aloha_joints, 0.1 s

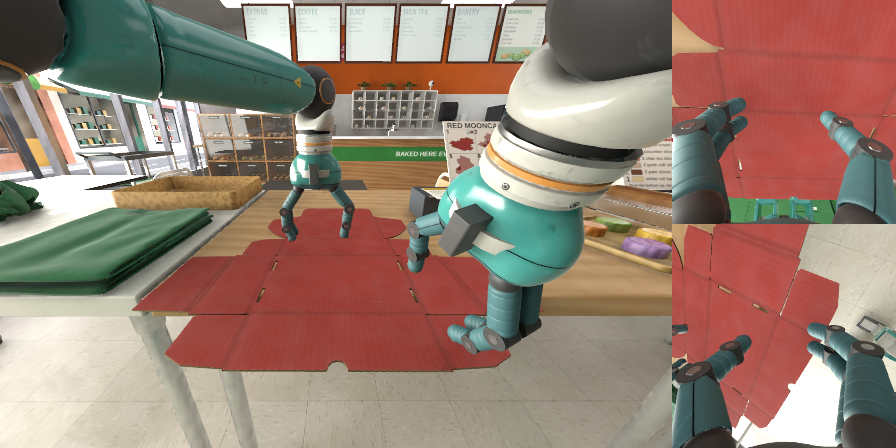R joints 66 49 -60 133 -129 99 65, 395 -115 66, 40 1 -92, -84 -40 -37, 63, tips 0 -46 146, 12 34 147, -12 34 147. L joints 91 18 -68 42 -100 86 -49, 603 34 50, 2 -1 -100, 0 -100 1, 83, tips 0 50 146, 12 -49 147, -12 -50 147. Torso joints 476. Base. Head 0 22. Camera 201 0 227, 93 0 -38, 0 -100 0
[1.593, 0.315, -1.180, 0.728, -1.741, 1.496, -0.857, 0.66, 0.000, 0.050, 0.146, 0.012, -0.049, 0.147, -0.012, -0.050, 0.147, 1.149, 0.862, -1.040, 2.324, -2.258, 1.728, 1.137, 0.50, 0.000, -0.046, 0.146, 0.012, 0.034, 0.147, -0.012, 0.034, 0.147, 0.476, 0.000, 0.000, 0.000, 0.000, 0.385]

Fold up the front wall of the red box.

[1.588, 0.271, -1.188, 0.672, -1.753, 1.467, -0.867, 0.69, 0.000, 0.055, 0.146, 0.012, -0.054, 0.147, -0.012, -0.054, 0.147, 1.144, 0.767, -1.114, 2.374, -2.320, 1.802, 1.565, 0.40, 0.000, -0.037, 0.146, 0.012, 0.029, 0.147, -0.012, 0.029, 0.147, 0.476, 0.000, 0.000, 0.000, 0.000, 0.388]
